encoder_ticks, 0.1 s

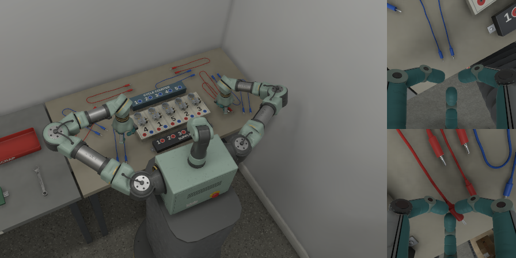R joints 99 66 -118 104 -128 90 -24, 451 -450 36, 3 -19 -98, -79 -61 9, 11, tips 0 -14 131, 13 7 131, -12 4 131. L joints 105 43 -94 127 -112 108 -41, 384 168 187, 0 0 -100, 0 -100 0, 23, tips 0 20 132, 17 -10 132, -17 -10 132. Torso joints 378. Base. Camera -482 404 1540, 47 -34 -81, -44 -89 11
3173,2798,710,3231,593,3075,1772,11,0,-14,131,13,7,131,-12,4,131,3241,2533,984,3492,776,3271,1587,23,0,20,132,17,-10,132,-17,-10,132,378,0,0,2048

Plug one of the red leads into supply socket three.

3179,2798,710,3232,593,3080,1769,0,0,-13,130,9,4,129,-8,5,129,3241,2533,984,3492,776,3271,1587,23,0,20,133,17,-10,132,-17,-10,132,378,0,0,2048
